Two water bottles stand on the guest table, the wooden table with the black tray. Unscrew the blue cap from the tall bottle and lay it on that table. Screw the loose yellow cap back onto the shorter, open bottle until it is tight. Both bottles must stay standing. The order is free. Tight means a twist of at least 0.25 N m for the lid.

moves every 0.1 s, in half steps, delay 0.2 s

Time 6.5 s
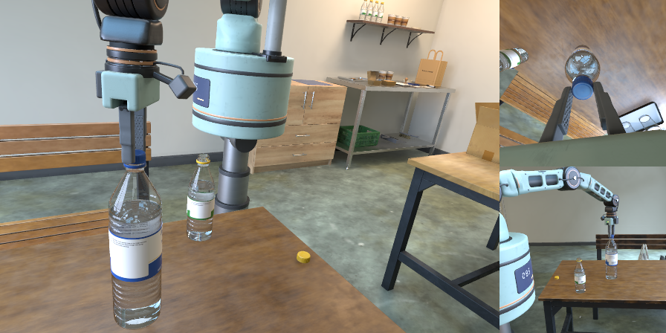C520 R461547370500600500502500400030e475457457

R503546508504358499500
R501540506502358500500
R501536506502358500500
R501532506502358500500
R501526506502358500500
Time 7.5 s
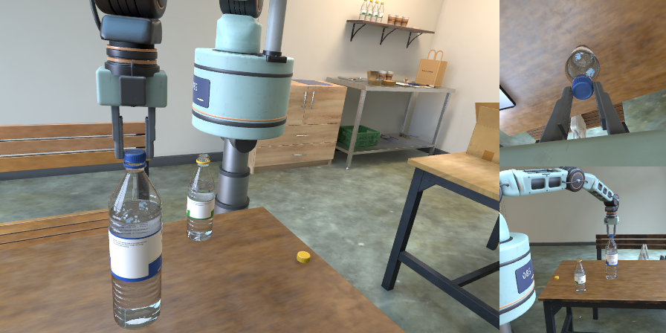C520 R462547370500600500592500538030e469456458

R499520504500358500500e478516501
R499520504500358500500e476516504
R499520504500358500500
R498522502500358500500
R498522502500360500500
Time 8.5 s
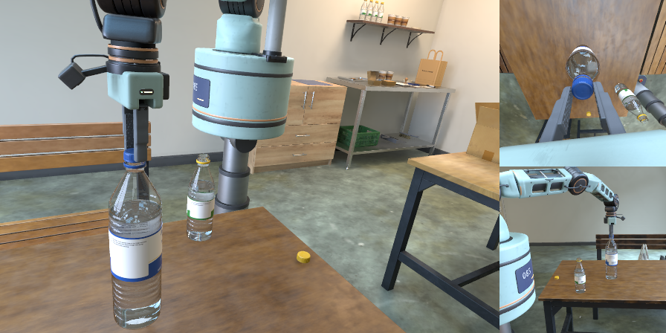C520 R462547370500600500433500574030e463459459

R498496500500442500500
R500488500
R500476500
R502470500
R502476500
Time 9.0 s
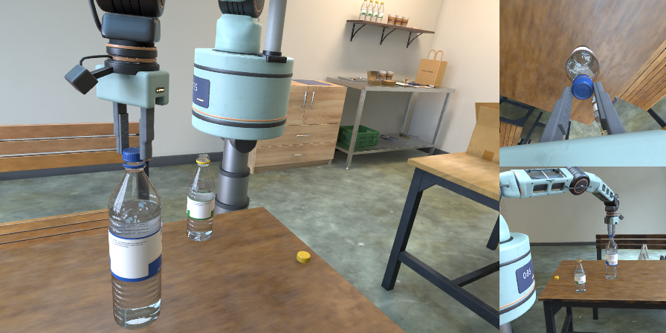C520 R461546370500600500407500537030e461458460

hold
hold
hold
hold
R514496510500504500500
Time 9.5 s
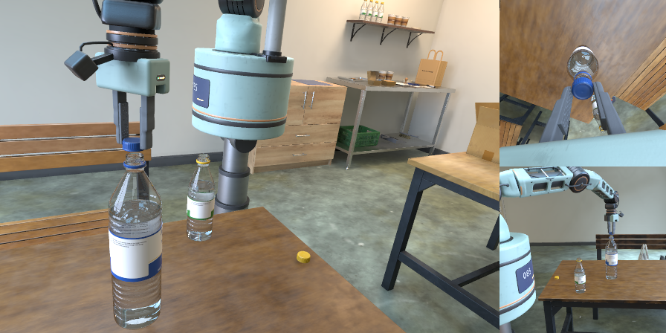C520 R462543370500600500407500537030e461456460

R532498521500506500500
R556510538500510500500
R579528553500510500500
R599548566500512498500
R613560576500512498500
R620566581500514500500
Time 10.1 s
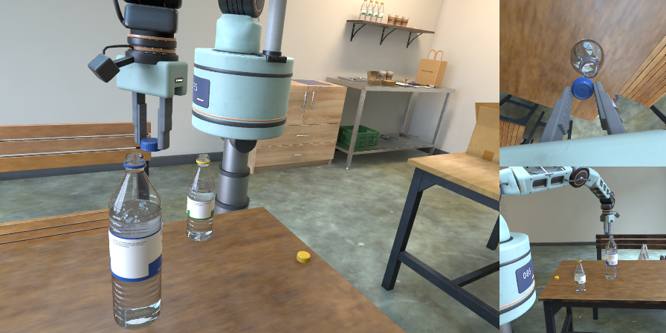C520 R469544374500600500409500540030e460449462

R624568584500514500500
R624568582500514500500
R620572583500514500500
R620570581500514500500
R624568582500514500500
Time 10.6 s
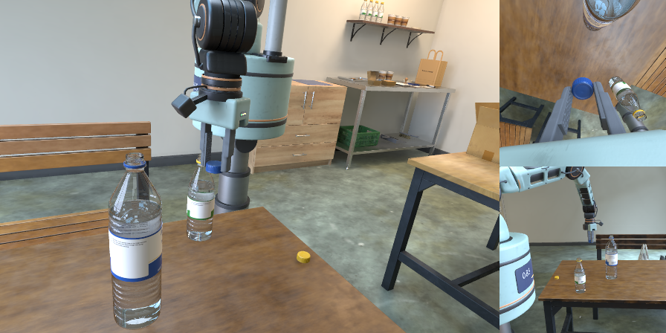C520 R492557390500600499413500549030e467441462

R622572581500512500500
R615580578502514498500
R599598568500514498500
R581618554500514500500
R554638536500512500500
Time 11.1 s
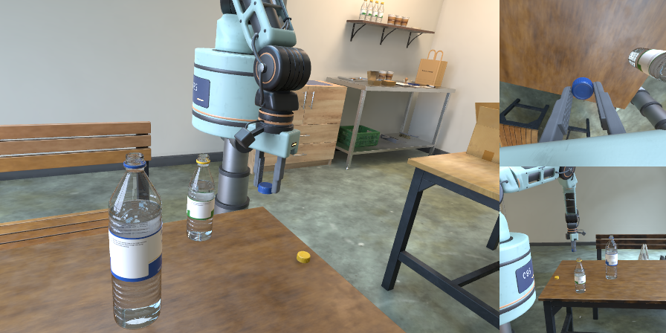C520 R517572405500600500418500557030e482442459

R529650520500512500500
R511646508500510500500
R503634504500510500500
R500608500
R500586500
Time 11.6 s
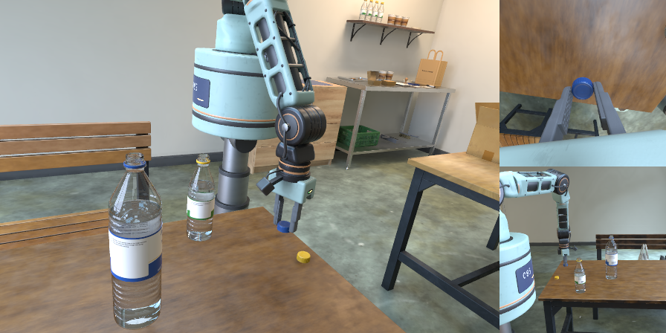C520 R528599413500600500423500564030e495461456

R500562500
R500546500
R500532500
R500522500
R500516502
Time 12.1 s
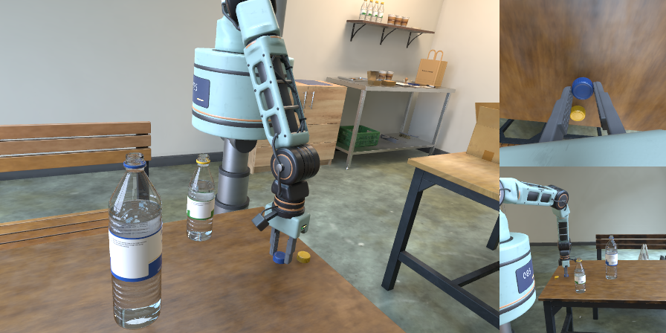C520 R528616413500600500425500566030e497478456

R500508500
R500504500
hold
hold
R500504500
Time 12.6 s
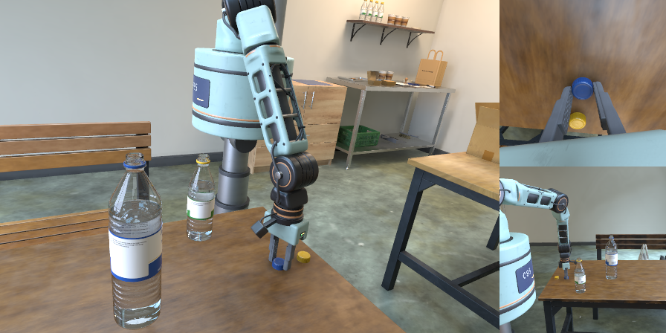C520 R528620412500600500425500566030e497482457

R500506500
R500508500
R500510500
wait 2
R500506502
R500502502498500498510
R500500502
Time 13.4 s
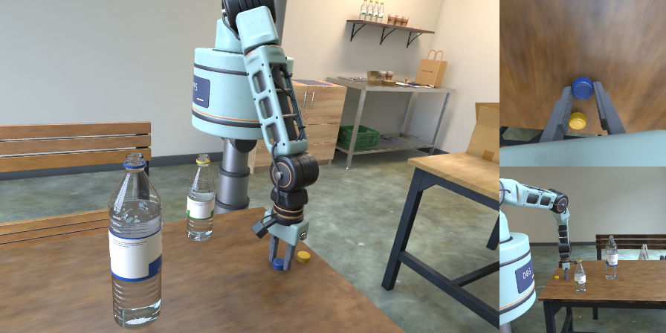C520 R528620412500600500425500566030e497482457

hold
R500500502500500500500
hold
hold
R500496500
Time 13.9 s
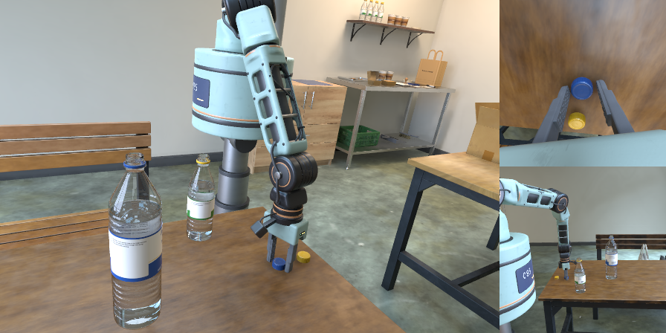C520 R528620413500600500425500566040e497481456

R500482500
R502464502
R511444506
R526432514
R551436529
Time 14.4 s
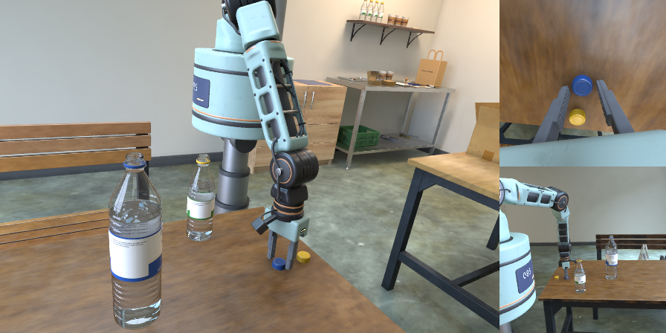C520 R528617413500600500425500566040e497479456

R571450540
R576476545
R565502539
R542520524
R522528513
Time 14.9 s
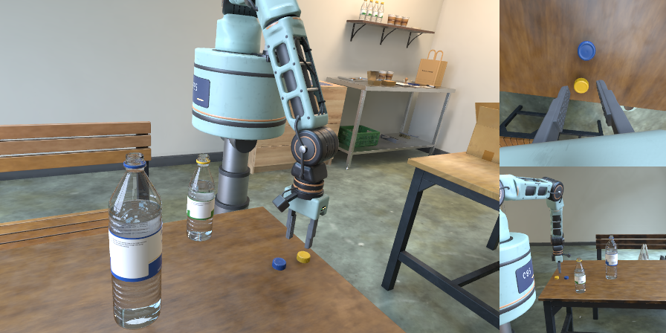C520 R539607419500600500425500566040e504467456

R507520505
R502510502
hold
hold
hold
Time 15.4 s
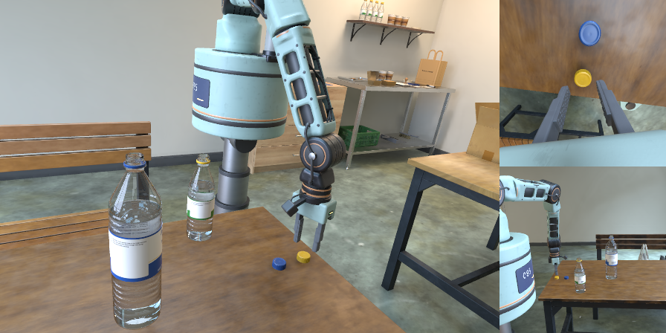C520 R543611421500600500425500566040e509470457

R500516500
R500530500
R500542502
R500540500
R500534502
R500524500
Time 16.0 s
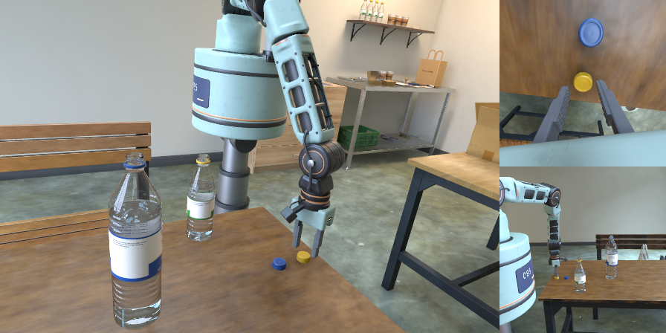C520 R543615421500600500425500566040e509474457

R500516500
hold
R500504500
hold
R500500502500500500460
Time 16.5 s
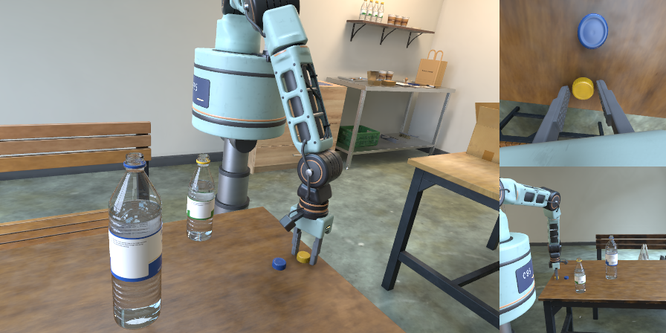C520 R543620421500600500425500566040e509479458

hold
hold
hold
hold
hold
hold
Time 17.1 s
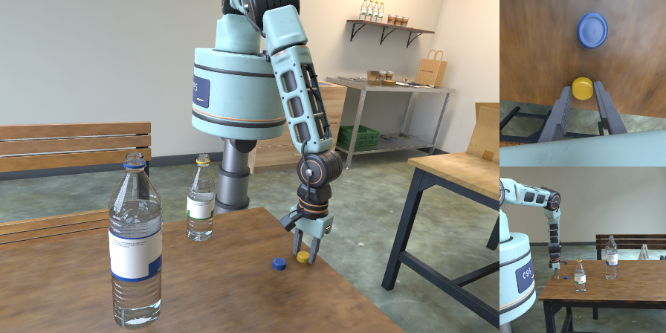C520 R543620421500600500425500566031e509479458

hold
R498478500
R492452501
R475422506
R453404511
R424394520
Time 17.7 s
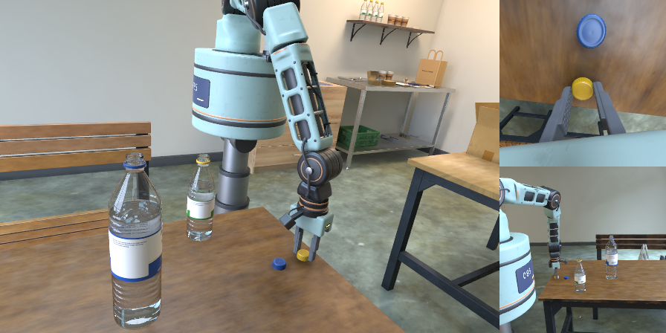C520 R543617421500600500425500566030e509476457

R398390524
R381390528
R375390531502502500500
R373390532
R373390532
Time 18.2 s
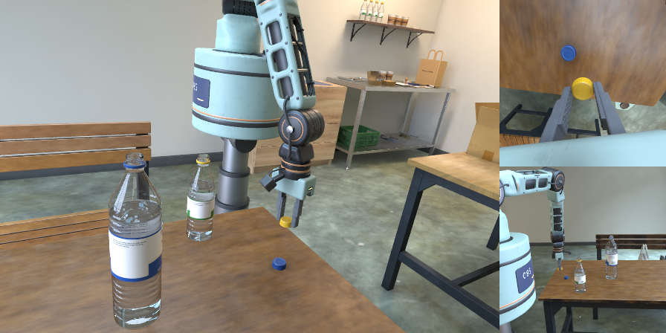C520 R528597425500600499425501566030e499452457

R373392532
R373392532
R375394531
R379400529
R389416527
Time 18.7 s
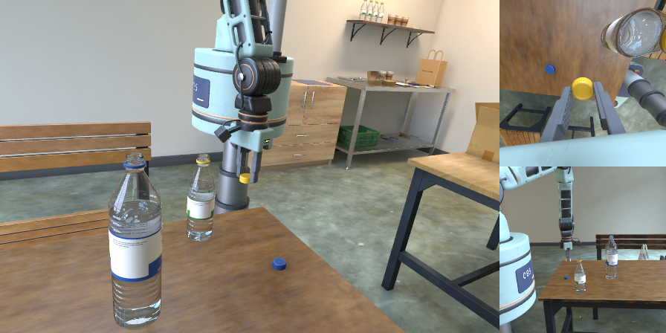C520 R503575431501600500426501567030e479429464

R405438525
R436472518
R461504510500500502500
R482516503
hold
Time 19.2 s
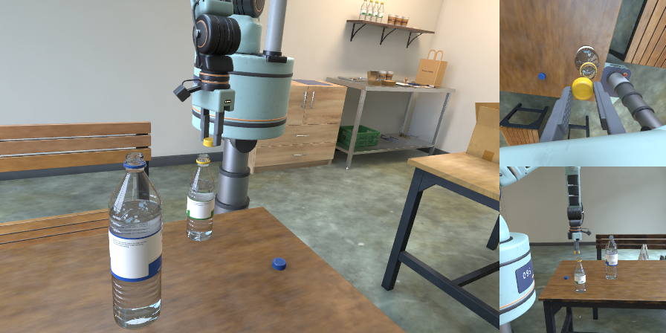C520 R482559436501600500426500567030e461415475

R498504500
hold
hold
hold
hold
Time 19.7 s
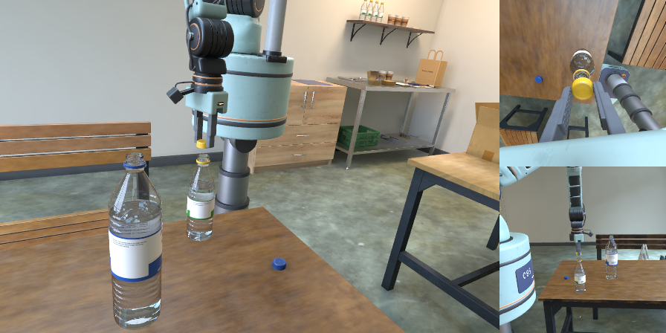C520 R479561437500600500426500567030e460417475

hold
R504498501
hold
hold
R502498502
hold
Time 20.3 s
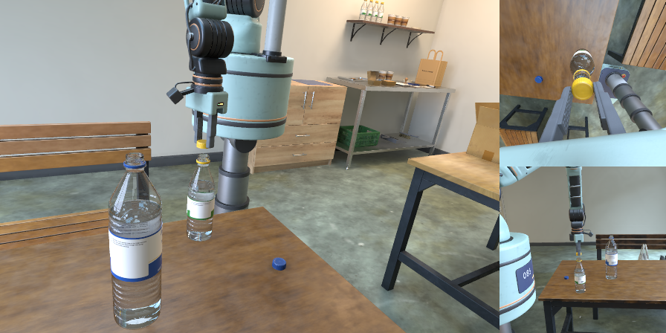C520 R479561437500600500426500567030e460416474

hold
R500512498511502490500
R499522496520502483500
R500528498527502476500
R502522500525500476500
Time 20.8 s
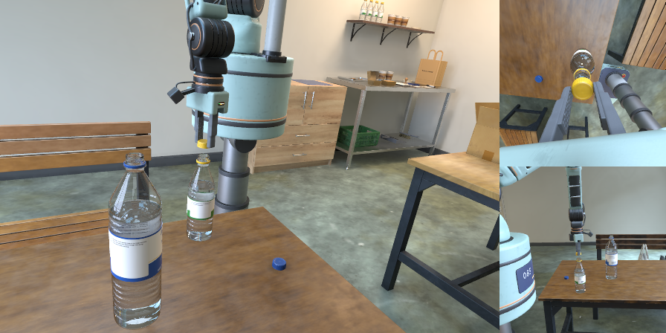C520 R480561437500600501425500567030e459417474

R502516502517500481500
R504510501509500491500
R505506503
R507502507498500502500
R507504507491500509500
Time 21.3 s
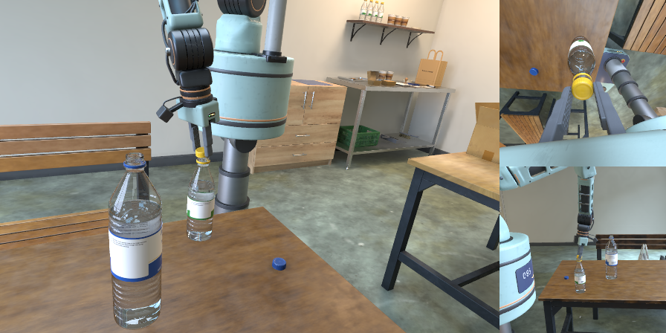C520 R479566437514598515426500567030e443431475

R503506504482500517500
R496508499477500520500
R495508497477500520500
R495508497482500515500
R495508497489500510500
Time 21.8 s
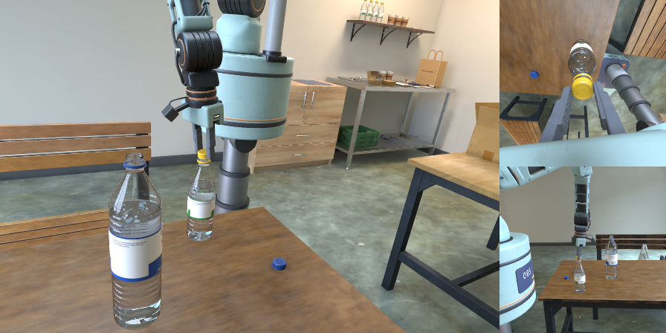C520 R480567437508599508426500567030e451426473

R498506498495500505500
hold
hold
hold
hold
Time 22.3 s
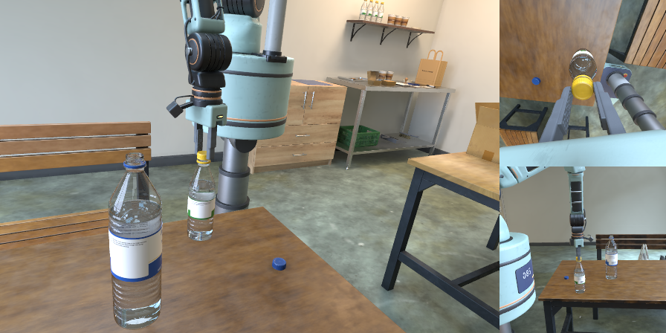C520 R480568437501600501426500567030e460422471

R500508500498524502500
R500510502498550502500
R500510502500584502500
R500512502502610502500
R500512502502628502500
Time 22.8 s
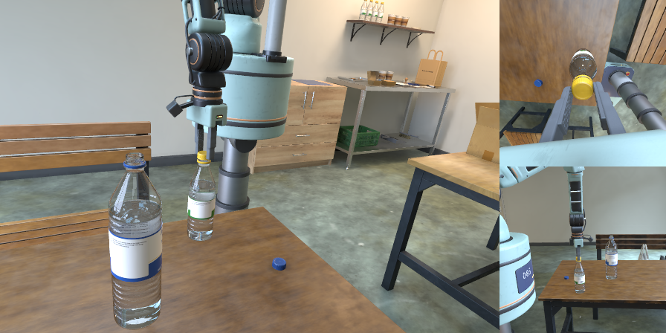C520 R480568437501600500433501574030e462422471

R501512504502638502500
R501512504502642502500
R501514504504642501500
R501514504504642501500
R501514504504642499500
